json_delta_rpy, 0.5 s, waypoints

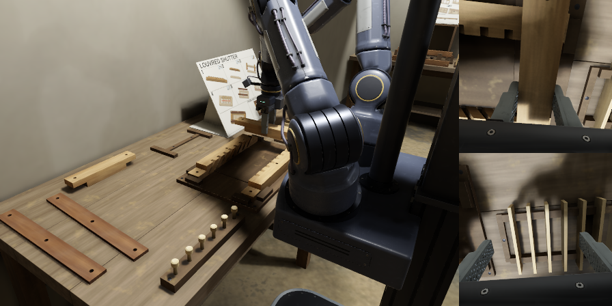R 373 -380 964, 0 0 -100, 0 -100 0, 110. L 366 -196 910, 0 1 -100, 1 -100 -1, 40. Base. Camera -97 773 1338, 48 -76 -44, -84 -55 2

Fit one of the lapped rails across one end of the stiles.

{"right": {"position": {"x": 0.1, "y": 0.0, "z": -0.1}}, "left": {"position": {"x": -13.6, "y": -19.7, "z": -29.9}, "rotation": {"roll": -0.2, "pitch": 0.0, "yaw": -0.5}, "grip": 0.24}, "base": {"forward": 0.0, "left": 0.1, "turn_left": 0.0}}
